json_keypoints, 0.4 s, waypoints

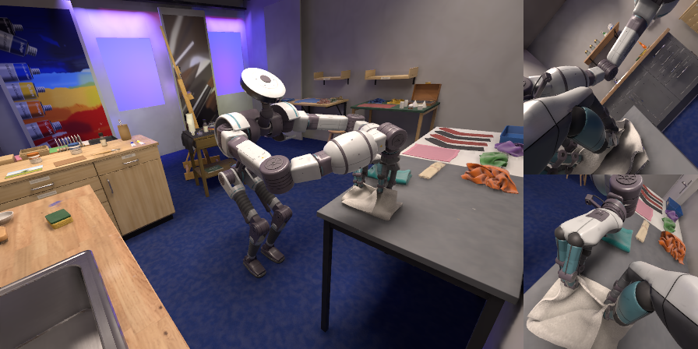R 792 88 888, 0 -31 -95, 0 95 -31, 0, tips 22 47 154, 30 66 155, 4 62 155. L 679 105 870, 20 -57 -80, 14 82 -55, 0, tips 23 -46 154, 31 -64 155, 5 -65 155. Base. Camera 1176 -867 1407, -72 57 -41, 65 76 -8
{"right": {"points": [791.4, 125.1, 1002.5, 791.8, 78.3, 891.6, 791.9, 97.3, 885.4], "thumb": [21.9, 47.5, 154.3], "index": [29.8, 66.4, 155.0], "middle": [4.5, 62.4, 154.8]}, "left": {"points": [654.5, 172.7, 966.3, 680.5, 113.1, 864.9, 677.6, 96.6, 875.9], "thumb": [22.5, -45.5, 154.1], "index": [31.3, -64.3, 155.5], "middle": [5.3, -64.8, 155.2]}, "base": [0.0, 0.0, 0.000]}

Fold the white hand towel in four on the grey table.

{"right": {"points": [793.0, 164.9, 971.6, 793.4, 103.8, 867.8, 793.5, 121.8, 859.1], "thumb": [25.5, 82.1, 139.5], "index": [28.9, 45.2, 145.5], "middle": [6.5, 51.3, 148.7]}, "left": {"points": [654.3, 185.3, 949.3, 680.0, 121.3, 850.6, 676.9, 105.3, 862.2], "thumb": [23.6, -65.9, 147.3], "index": [29.2, -49.0, 150.4], "middle": [6.0, -59.1, 152.5]}, "base": [-0.3, -0.7, 0.000]}
